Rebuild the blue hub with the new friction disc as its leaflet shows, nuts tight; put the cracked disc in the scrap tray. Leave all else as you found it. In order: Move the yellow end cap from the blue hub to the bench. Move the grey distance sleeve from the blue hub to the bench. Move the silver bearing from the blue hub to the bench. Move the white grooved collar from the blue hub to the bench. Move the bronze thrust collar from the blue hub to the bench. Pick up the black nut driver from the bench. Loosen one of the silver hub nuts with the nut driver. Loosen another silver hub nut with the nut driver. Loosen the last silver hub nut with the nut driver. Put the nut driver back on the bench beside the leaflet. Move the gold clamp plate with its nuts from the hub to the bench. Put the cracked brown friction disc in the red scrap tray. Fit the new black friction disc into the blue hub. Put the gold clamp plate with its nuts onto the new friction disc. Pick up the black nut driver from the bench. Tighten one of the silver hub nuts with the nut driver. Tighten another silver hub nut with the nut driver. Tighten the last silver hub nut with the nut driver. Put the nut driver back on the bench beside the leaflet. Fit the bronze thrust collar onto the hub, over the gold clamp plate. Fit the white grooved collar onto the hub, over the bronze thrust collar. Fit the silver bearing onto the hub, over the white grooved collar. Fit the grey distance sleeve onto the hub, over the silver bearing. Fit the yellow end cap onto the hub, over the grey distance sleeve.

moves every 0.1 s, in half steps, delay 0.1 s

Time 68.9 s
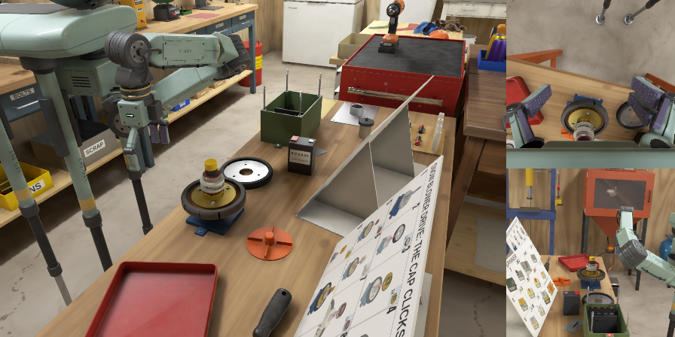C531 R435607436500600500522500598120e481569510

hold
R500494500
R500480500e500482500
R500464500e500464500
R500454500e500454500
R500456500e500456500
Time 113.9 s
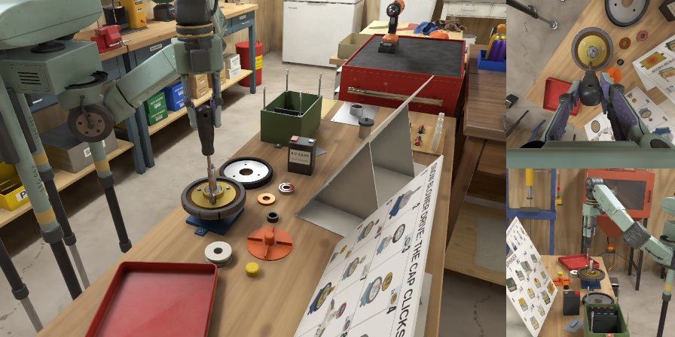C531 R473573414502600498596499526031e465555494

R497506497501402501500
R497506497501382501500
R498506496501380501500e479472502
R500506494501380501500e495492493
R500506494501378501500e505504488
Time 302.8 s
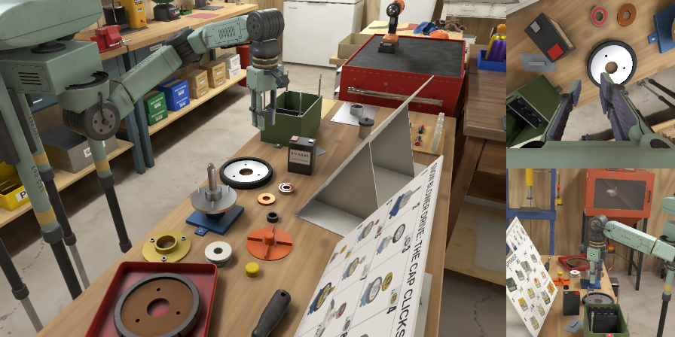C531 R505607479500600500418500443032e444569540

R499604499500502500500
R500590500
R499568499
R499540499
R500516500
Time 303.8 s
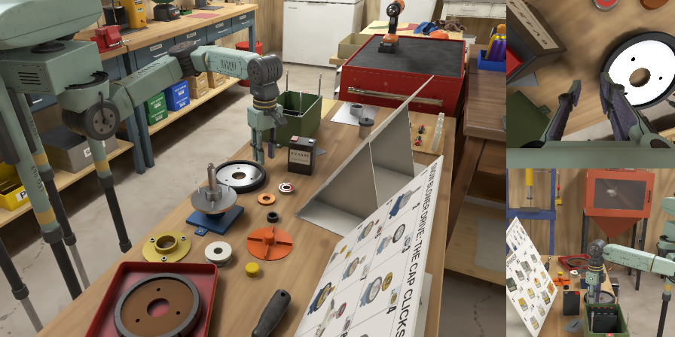C531 R504631478500600500417500445032e444580545

R476496476
R482508481
R491510489
R496504496
hold
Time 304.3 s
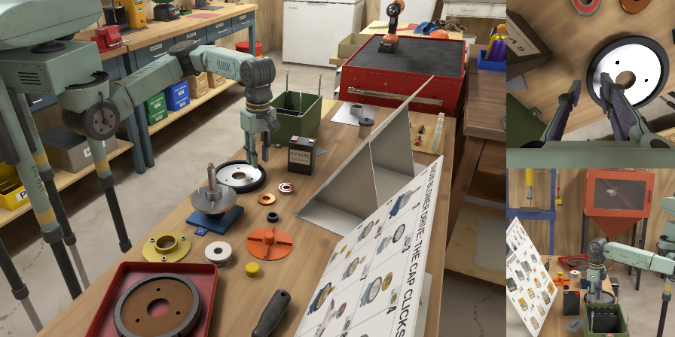C531 R500631474500600500416500445032e444579544

hold
R501510501
R500520500
R500522500
R500516500
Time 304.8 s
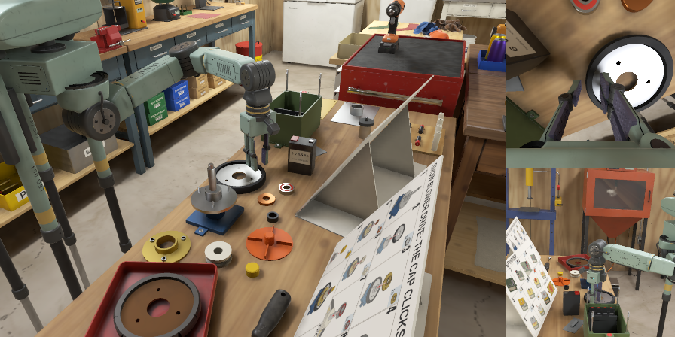C531 R500634474500600500416500445032e444580544

R500510500
hold
hold
hold
R500500500500500500468
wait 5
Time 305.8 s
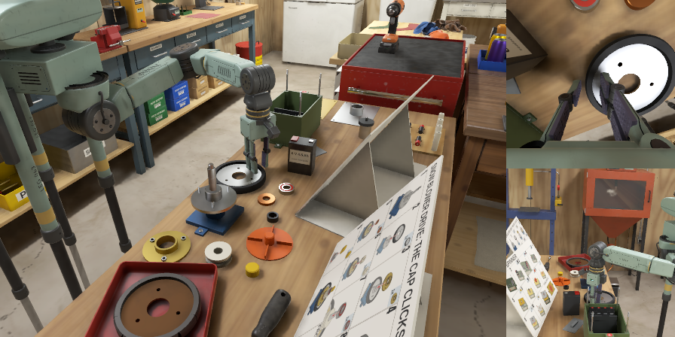C531 R500636474500600500416500445032e444581545

hold
hold
hold
hold
hold
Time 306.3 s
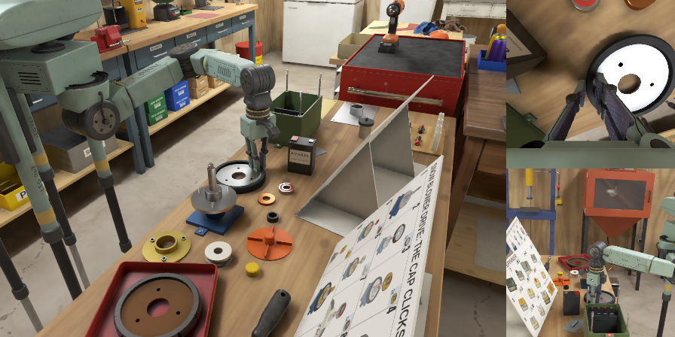C531 R500636474500600500416500445015e444581545

hold
R500490500
R500476500
R499458501500498500500
R497440503499492501500
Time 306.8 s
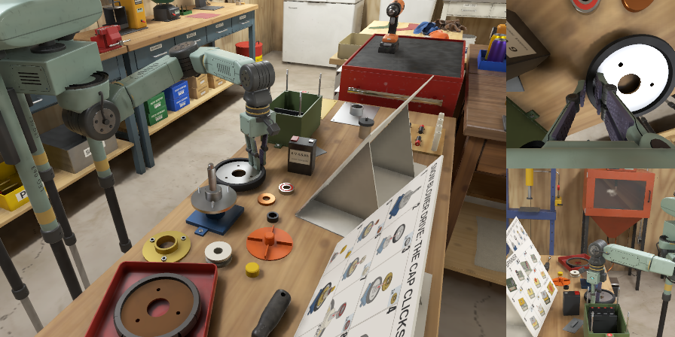C531 R500633474500600500416501445015e444580544

R495422506499482501500
R489406512499470501500
R481400507500460500500
R470402489501452501500
R458416462500448503500
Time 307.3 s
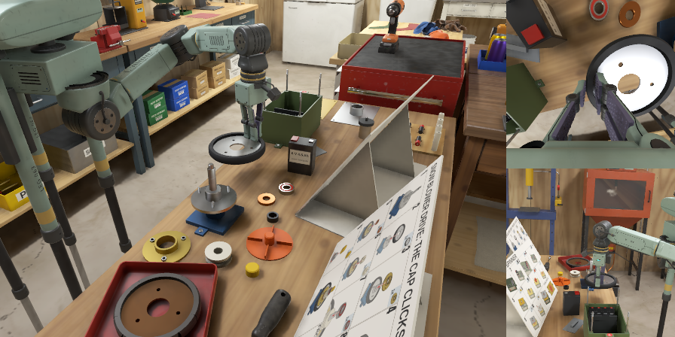C531 R496609475501600500434500425015e440568544

R449436437499446501500e501454472
R441452419500444500500e518472468
R440462414500446503500e532484462
R440468411500448503500e540490455
R444472409499454501500e541490451
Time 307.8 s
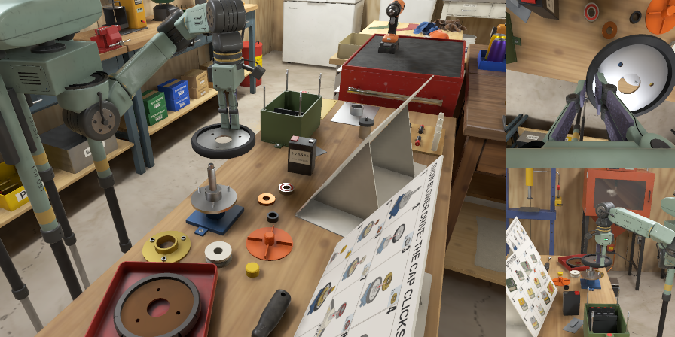C531 R482595456500600501478501402015e441556535

R453488417497462500500e544502454
R464518438499474501500e535510467
R480548463499484501500e522516488
R492566485
R498568496
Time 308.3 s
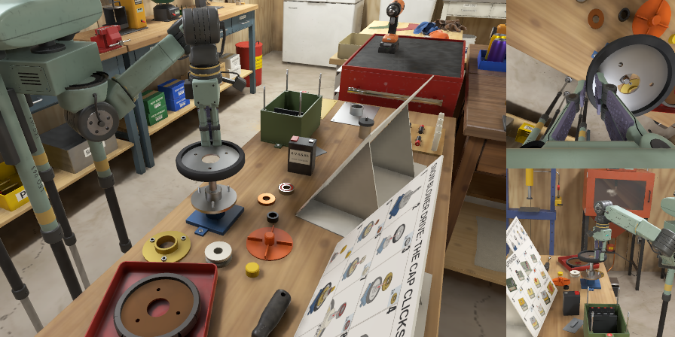C531 R472599439500600501505501400015e451556525

R500564500
R501552501497500500500
R500540500
R500526500
R500512500
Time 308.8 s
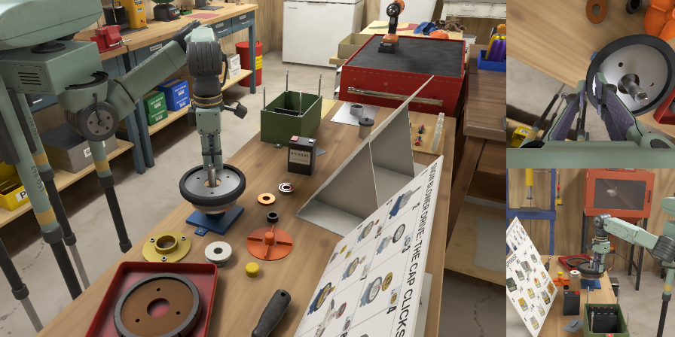C531 R472614439500600501505501400015e453562527

hold
hold
hold
R500500500
R499504501
R499508501
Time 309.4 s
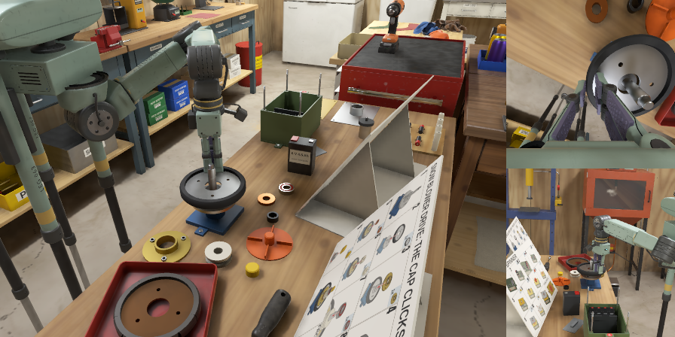C531 R472615439500600501505501400015e453563527

R500510500
R500508500497500500500
R499508499
R500508500
R500508500
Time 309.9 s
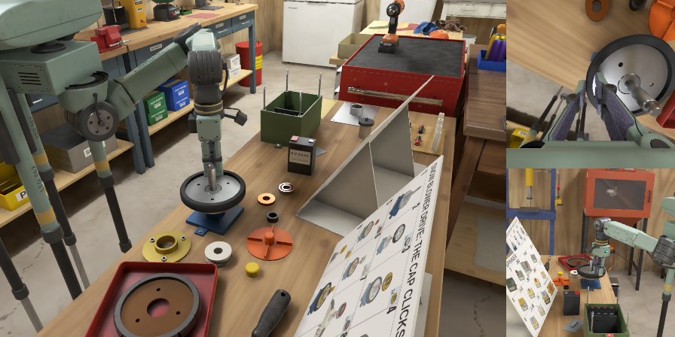C531 R472618440500600500505500400015e453564528

R500508500
R500508500
R500508500
R500508500
R500508500
